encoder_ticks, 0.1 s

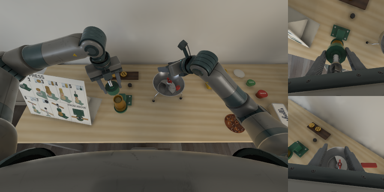R joints 33 34 -39 133 -147 87 30, 585 -115 260, 61 35 -71, 50 -87 0, 58. L joints 69 39 -72 130 -101 104 114, 455 157 249, 1 0 -100, 45 -89 0, 65. Torso joints 842. Base. Head 0 60. Camera 122 0 750, 50 0 -87, 0 -100 0
2425,2431,1607,3566,379,3042,2395,58,2828,2489,1224,3531,894,3227,3346,65,842,0,0,2048,2048,2730

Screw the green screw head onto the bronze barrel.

2425,2431,1607,3565,378,3042,2395,58,2803,2483,1149,3537,830,3170,3519,50,843,0,0,2048,2049,2730
